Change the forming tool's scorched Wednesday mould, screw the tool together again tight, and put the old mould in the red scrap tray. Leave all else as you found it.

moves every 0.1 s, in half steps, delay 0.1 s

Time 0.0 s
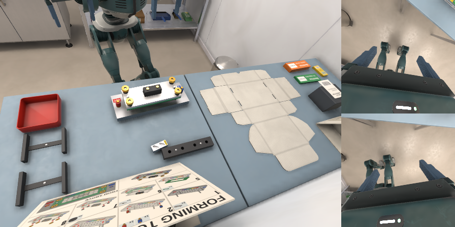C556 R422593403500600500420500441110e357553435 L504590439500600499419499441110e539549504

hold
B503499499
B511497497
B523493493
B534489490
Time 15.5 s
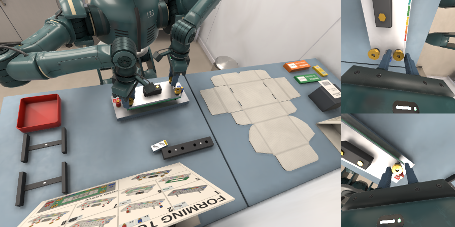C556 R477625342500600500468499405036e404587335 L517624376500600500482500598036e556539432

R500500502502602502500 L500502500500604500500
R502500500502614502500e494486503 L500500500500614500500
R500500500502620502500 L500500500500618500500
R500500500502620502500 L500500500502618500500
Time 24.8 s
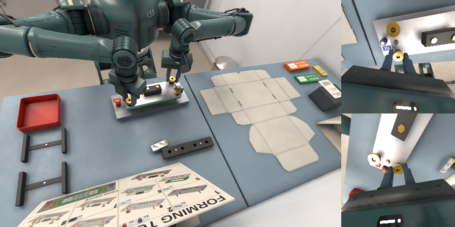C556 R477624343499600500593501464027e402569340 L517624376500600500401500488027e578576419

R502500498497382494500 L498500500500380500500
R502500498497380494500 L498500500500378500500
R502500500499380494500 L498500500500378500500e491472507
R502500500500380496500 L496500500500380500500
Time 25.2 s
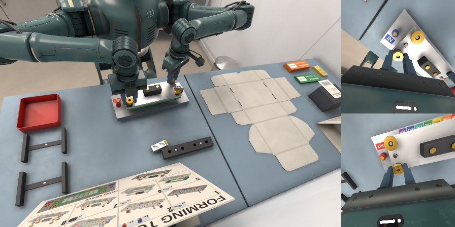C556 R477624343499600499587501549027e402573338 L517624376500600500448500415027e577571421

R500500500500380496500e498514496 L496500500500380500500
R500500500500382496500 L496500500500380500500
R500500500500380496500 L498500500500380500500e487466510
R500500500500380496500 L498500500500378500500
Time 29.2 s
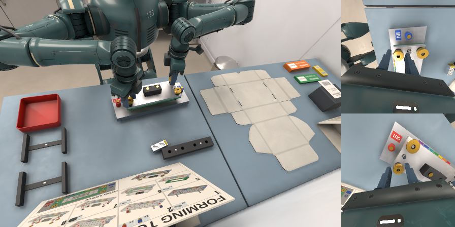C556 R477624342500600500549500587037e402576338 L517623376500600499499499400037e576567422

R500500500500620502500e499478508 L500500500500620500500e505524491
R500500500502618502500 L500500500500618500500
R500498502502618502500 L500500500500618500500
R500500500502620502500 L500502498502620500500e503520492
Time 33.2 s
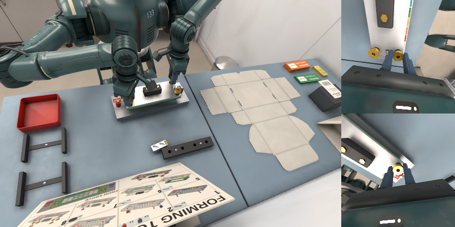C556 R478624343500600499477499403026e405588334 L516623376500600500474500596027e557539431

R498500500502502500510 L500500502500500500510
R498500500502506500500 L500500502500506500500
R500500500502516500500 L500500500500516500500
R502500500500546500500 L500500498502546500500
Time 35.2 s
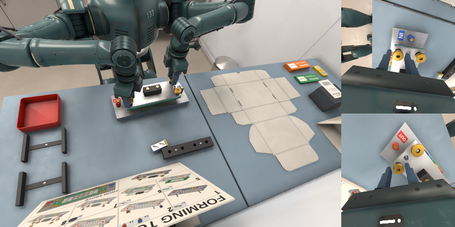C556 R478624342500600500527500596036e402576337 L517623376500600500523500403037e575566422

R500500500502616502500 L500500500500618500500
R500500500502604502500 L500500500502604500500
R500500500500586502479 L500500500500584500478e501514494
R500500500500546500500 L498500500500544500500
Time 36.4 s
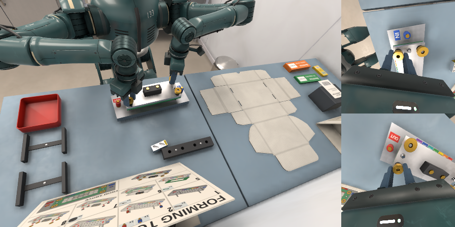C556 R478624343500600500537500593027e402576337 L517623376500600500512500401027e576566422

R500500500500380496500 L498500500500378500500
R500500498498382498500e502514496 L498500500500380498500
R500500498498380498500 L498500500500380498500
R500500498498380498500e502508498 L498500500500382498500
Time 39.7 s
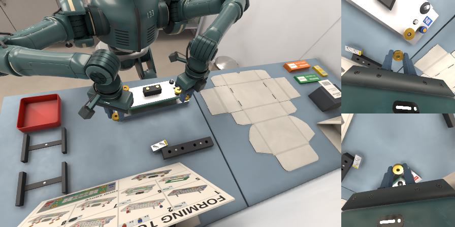C556 R469621322500600500404500529026e397581337 L530618347500600500578500563027e562557414

R494558487502588502500e492516499 L516550462500562500500
R498558496500588502500 L509562477498562500500
R500550500500590500500 L507566489498564500500
R500542500500590500500 L502560496500564500500
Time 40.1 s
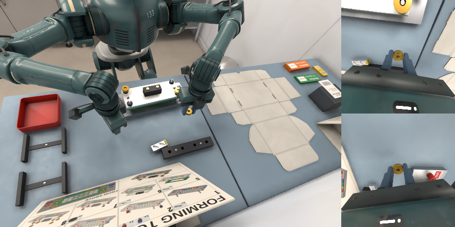C556 R468633318500600501443499582026e395584337 L533628338500600500598500521027e562566407

R500534500502586500500 L500550498500562500500
R500524500502574500500 L498536500500552500500
R500516500500558502500 L500524502500540500500
R500510500500532502500 L500514500500522500500
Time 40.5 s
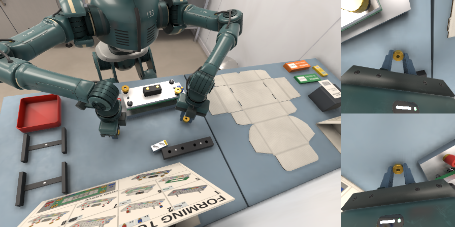C556 R468641318501600500502500600026e394587337 L534640338500600500597500477027e564574406

R500508502 L500512500500508500500
R500504500500502500500
hold
R500504500
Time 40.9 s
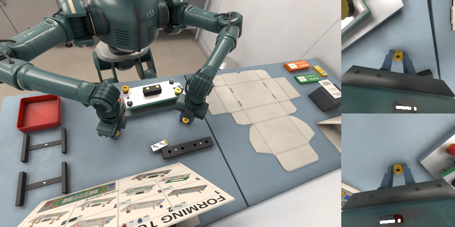C556 R468642318500600500516500599026e394587337 L534642338500600500594499467027e564575405

hold
R500504500500500500518 L500504502500500500517
hold
hold
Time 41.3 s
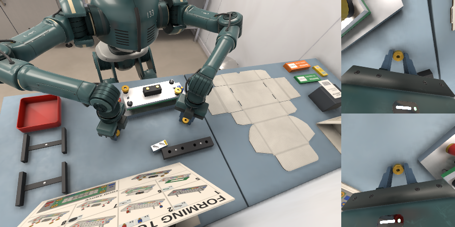C556 R468643318500600500517500599036e394587337 L534642338500600499594499466033e564575405

hold
R500498500500502500500 L500498500500504500500
R500492500502516500500 L500494500500524500500
R500482500502536500500 L500486500500548500500
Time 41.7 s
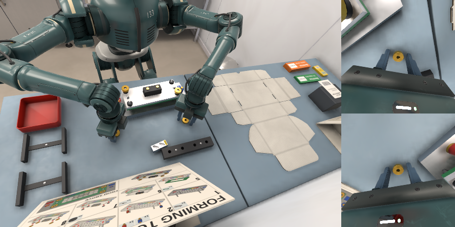C556 R468643318500600500519500598044e394587337 L534642338500600499593499463044e564575405

R500464500500554500500 L500474500502574500500
R500448500500566500500 L500462498502592500500e498492502
R500432502502570502500 L500448500500598500500e498486504
R500420504502572502500 L500434500500600502500e499484506
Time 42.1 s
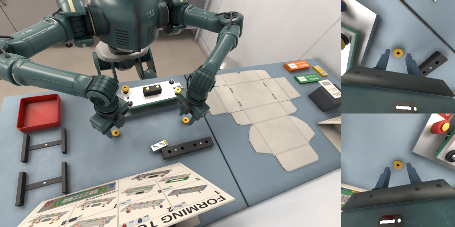C556 R468634318501600500557500582044e394584337 L534635338500600500558500419044e565575406

R502416514500572500500 L498428502500600502500e496482504
R503424526500572500500 L495428509502600500500
R505442546502572502500 L490434519500600498500
R505462564502572502500 L488448532500600500500
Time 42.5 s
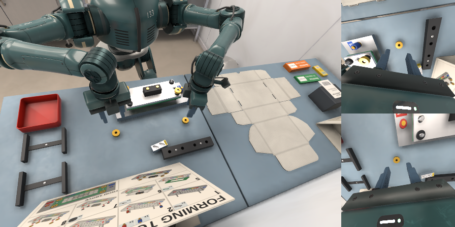C556 R468617322501600499591500541044e395576339 L533620339500600500487500401044e564571407

R507482578502572502500 L481466546502600500500
R508496588502572502500 L474478555502600500500
R508504590502572500500 L471492562502600500500e525498525
R508506586502572500500 L473502562502598502500e525504523
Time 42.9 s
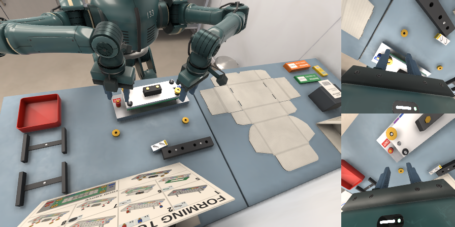C556 R470614340500600499599500489044e395571341 L528613350500600500423500436044e568569411

R507506576502572502500 L476504553500598502500e522510518
R505504562502572502500 L483506540500596500500e517516510
R505502542502562500500 L489504527502584500500e511512505
R503502524502548500500 L492502517502566500500
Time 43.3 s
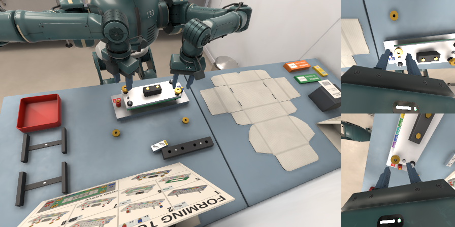C556 R471615355500600499580499440044e396566343 L524614360500600499400500502044e573571415

R501502510502526500500 L495500507502536500500
R500500502502508500500
L500500500
R500500500
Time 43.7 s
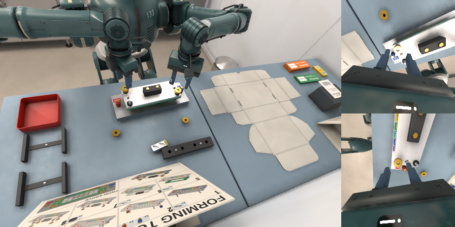C556 R471615356500600499569500428044e396564344 L523614362500600500403500525044e573572415

hold
hold
R500512500500504500500 L500512500498508500500
R500526502500510502497 L500524500498516500497
R502538502502516502500 L500538500500522502500
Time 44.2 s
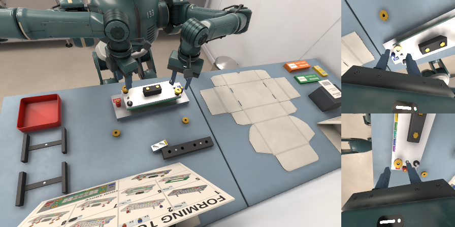C556 R471617357500600500568500427044e396564343 L523616362500600500404500529044e573573415

R502542500502518500496 L500544500500526502500
R500536500500516500500 L500536500500524500500
R500524500500512500500 L500522500500518500500
R500510500500508500500 L500510500500510500500
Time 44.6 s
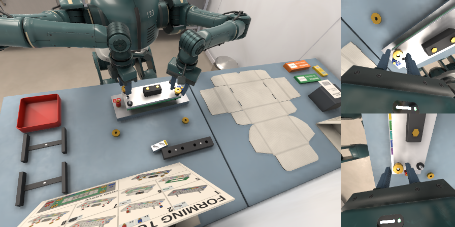C556 R471625357500600500559501419040e397567342 L523624362500600500411500545041e575578415

hold
hold
R500500500500498500475 L500500500500500500474
hold
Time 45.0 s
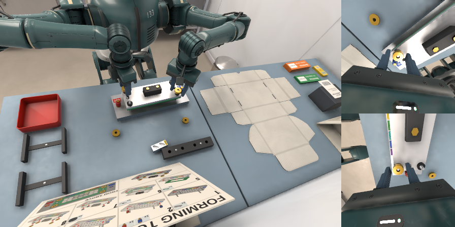C556 R471625357500600500557500418040e397567342 L523624362500600500412500547041e575579415

R500500500500500500500
hold
hold
hold
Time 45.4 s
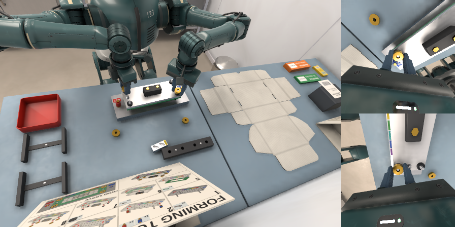C556 R471625357500600500557500418026e397567342 L523624362500600500412500547027e575579415

hold
hold
hold
R500500500500496500500 L500500500500494500500
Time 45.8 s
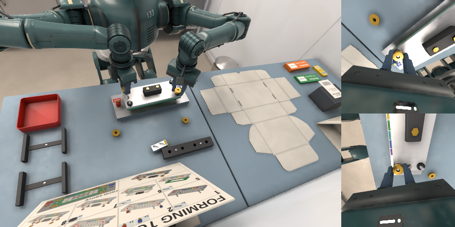C556 R471625357500600500557500418026e397567342 L523624362500600500412500547027e575579415

R500500500500484500500 L500500500500484500500
R500500500500452500500e500504498 L500500500500452500500
R500500500498420498500 L500498500500420500500
R500500500498398498500 L500498500500396500500e497478506
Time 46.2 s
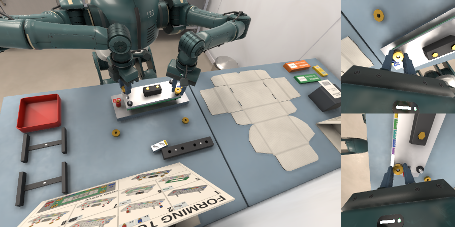C556 R471625357500600500575501434026e397567342 L523624362500600500403500524026e575578415

R500500500498386498500 L500498500500386500500
R500500500498380496500 L500498500500380500500
R500500500498380496500e499518494 L500498500500380498500
R500500500498380496500 L500500500500380498500e493474505
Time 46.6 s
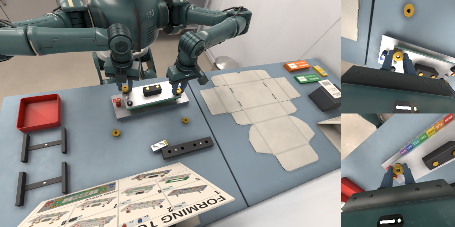C556 R471625357499600500599501512026e398572340 L523624362500600500417500444026e574574416

R500500500500380496500 L500500500500380498500
R500500500500380496500 L500500500500380498500
R500500500500382496500 L500500500500382498500e491476505
R500500500500380496500 L500500500500380500500
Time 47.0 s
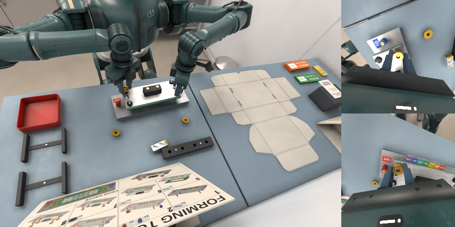C556 R471625357499600499553501585026e399576338 L523624362500600500491500400026e573569417

R500500500500380496500e500518496 L500500500500380500500
R500500502500380498500 L500500500500380498500
R500500502500380498500 L500500500500380498500e487470506
R500500502500380498500 L500500500500380500500
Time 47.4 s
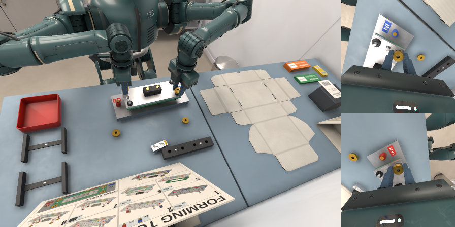C556 R472625357500600499468500595026e399580337 L523624362500600500572500430026e571564418

R500500502500380498500 L500500500500380500500
R500500502500380498500e504514498 L500500500500382498500e483468508
R500500502500378496500 L500500500500380498500
R500500502500380496500 L500500500500380498500
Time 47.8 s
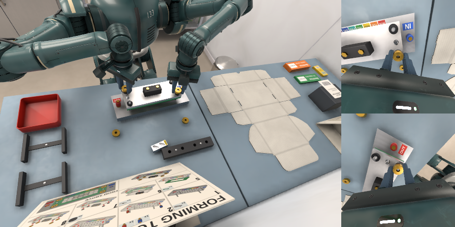C556 R472625357499600500406499535026e400584336 L523624362499600501599500512026e568558420

R500500502498380496500 L500500500500380498500
R500500502498380496500e504514498 L500500500500380498500e473464509
R500500502500380496500e496500500 L502500500500380498500
R500500502500380496500e496492502 L502500500500380498500
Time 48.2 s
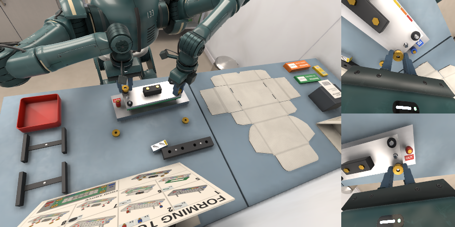C556 R472625357499600500414499449026e401588335 L523624362499600500553501585026e564552422

R500500502500382498500 L502500500500384498500
R500500502500394498500 L502500500502394498500
R500500502500416498500e500512498 L502500500502414498500
R500500502502448498500 L502500500502448498500
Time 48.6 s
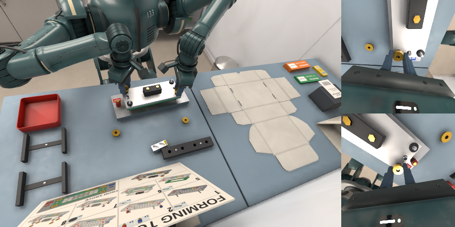C556 R472625357499600500478500403026e402589335 L523624361499600500475500597026e558545423

hold
hold
hold
R500500502502504500510 L502500500500506498510
R500500502502516500500 L502500500500516500500
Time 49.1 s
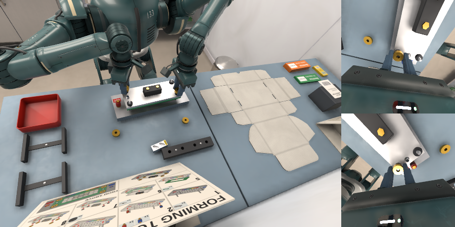C556 R472625357500600500492500400026e402589335 L523624361499600500461500592026e555543424

R502500502502548500500 L500500500502548500500
R502500500502580500500 L500500500502582500500
R500500500502602502500e492484503 L500500500500604500500
R500500500500614502500 L500500500500614500500
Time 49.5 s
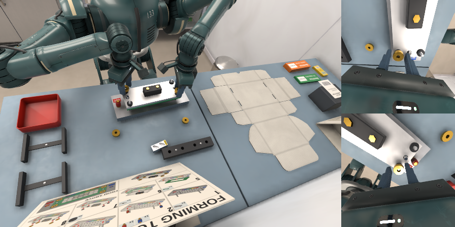C556 R472625357500600500460500408036e402588335 L523624361500600500494500600036e558546423

R500500500500618502500 L498500500500618500500
R500500500502618502500e493480505 L500500500500618500500e523530493
R500500500502620502500 L500500500502620500500
R500500500500620502500 L500500500502620502500
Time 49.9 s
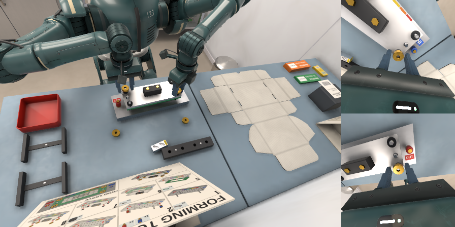C556 R472625357500600500404500471036e400584336 L523624361500600500572500570036e565553421

R500500498500618502500e493480505 L500500500500618502500e519528494
R500500500502620500500 L500500500500618502500
R500500500502620500500 L500500500500620500500
R500500500502620502500e497480506 L500500498500620500500
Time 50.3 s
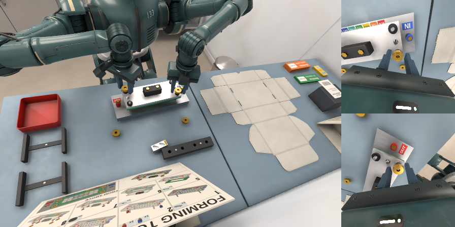C556 R472625357500600500417500555036e399580337 L523624362500600501599500489036e569559420

R500498500502620502500 L500500500500620500500
R500500500500620502500 L500500500500620500500e509522495
R500502500502618502500 L500500500500618500500
R500500500502618502500e497476508 L500500500500618502500
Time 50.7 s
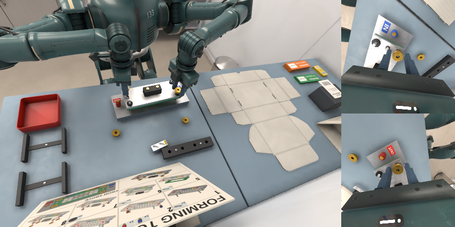C556 R472625357500600500491500600036e398576338 L523624361501600500553500415036e572565418

R500498500502620502500 L500502500502620502500
R502498500500620502500 L500500500502620500500
R500500500502618502500 L500500500500618500500e504516496
R500500500502618502500 L500500500500618500500
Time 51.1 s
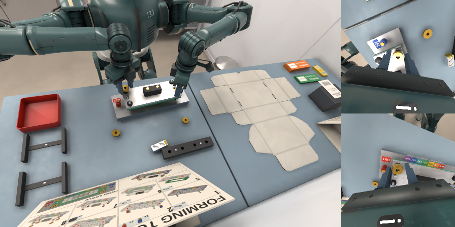C556 R472625357500600500572500569036e398572340 L523624361500600500468500405036e574571417

R500500500502620502500e499474512 L498500500500620500500
R500500500500618502500 L500500500500618500500
R500500502502618502500 L500500500500618500500
R500500502502618502500 L500500500500618500500e502514496
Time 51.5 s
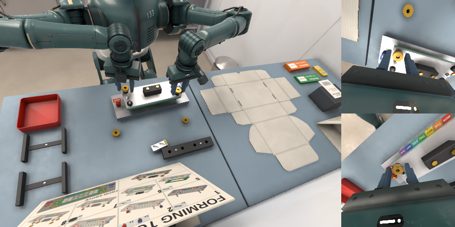C556 R472625357500600500599500489036e397567342 L523624361500600499407500465036e575575416

R500500500502604502500 L500500500500606500500
R500500500502586502479e501476512 L500500500500586500479
R500500500500544502500 L500500500502544500500
R500500500500502500500 L500500500500502500500
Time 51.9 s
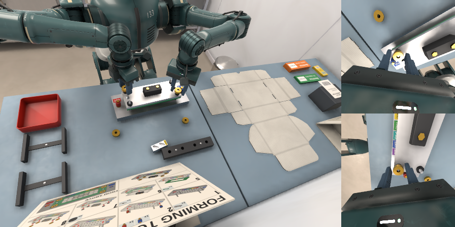C556 R472625357500600500564500423035e397562344 L523624361500600499408500540033e575578415

R500500500500456500500 L502500500500456500500
R500500500498422498500 L502500500500422500500
R500500500498398498500 L502500500500396498500
R500500500498386498500 L500500500500384498500e494478505
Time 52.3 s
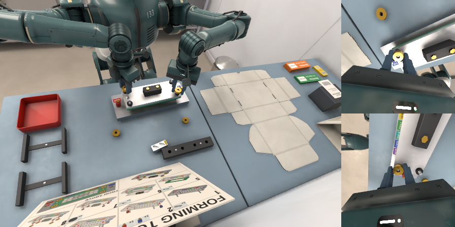C556 R472625357500600500581500441027e397563343 L523624362499600500401499516027e575577415

R500500500498380496500 L500500500500380498500
R502500498498382496500e499520492 L500500500500382498500
R502500498498380496500 L500500500500380498500
R504500500500380496500 L500500500500380498500e493474505
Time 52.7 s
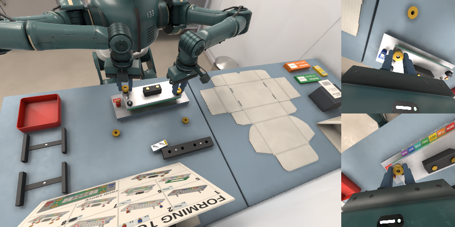C556 R471625357499600500597501523027e398569341 L523624362500600500424499435027e574573416

R504500500500382496500 L500500500500382500500
R504500500499380494500 L500500500500380500500
R506500499499380494500e497520494 L500500498500380500500e491474505
R506500501502380496500 L500500498500380500500
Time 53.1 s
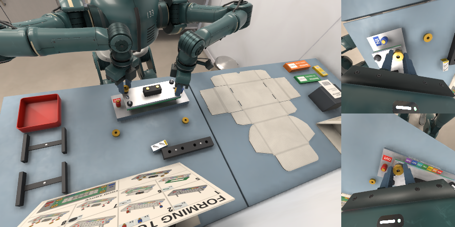C556 R471625357499600499544501590027e398574339 L523624362500600500502500400027e573569417

R506500501502380496500 L500500498500380500500
R506500503502378496500 L500500498500380500500e487472506
R506500503502380496500 L500500498500380500500
R506500503502380496500e504516496 L500500498500380498500
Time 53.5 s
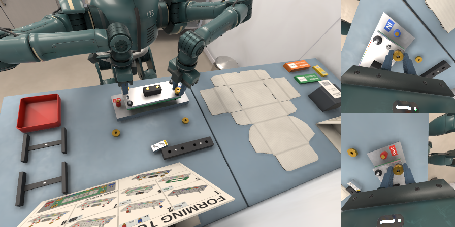C556 R471625357499600499457500590027e399578337 L523624362500600500579500439027e571563419

R507500505502380496500 L500500498500380498500
R505500506502378496500 L500500498498380498500e481468506
R505500506502380496500 L500500498498380498500
R505500506502380496500 L500500498500382498500
